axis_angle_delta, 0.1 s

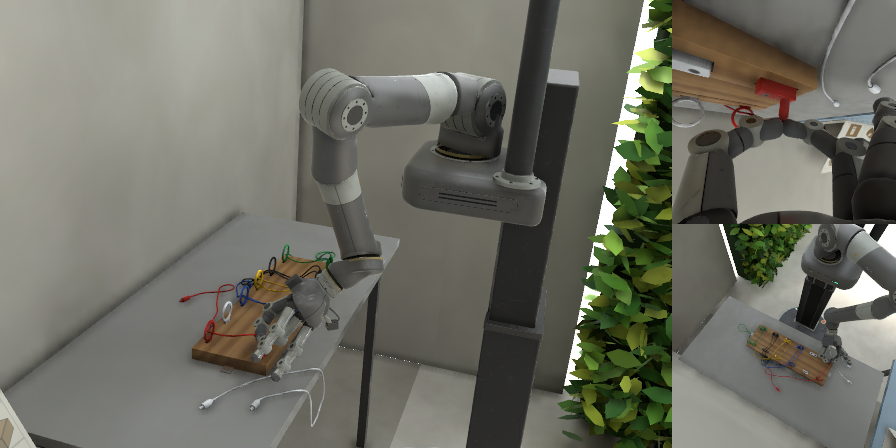R 413 283 72, 66 42 -62, -53 85 0, 0, tips 0 -12 159, 30 112 167, 0 7 161, -30 107 170. Base. Camera -93 1482 851, 26 -89 -37, -95 -30 6

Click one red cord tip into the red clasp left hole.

position: 0.0 0.1 -0.2; rotation: 0.55 -0.84 0.00 0.2; thumb: 0.0 1.0 -0.7; index: 0.0 -0.1 0.0; middle: 0.0 -1.5 -1.1; ring: 0.0 -0.3 0.2
base: 0.0 0.0 0.0
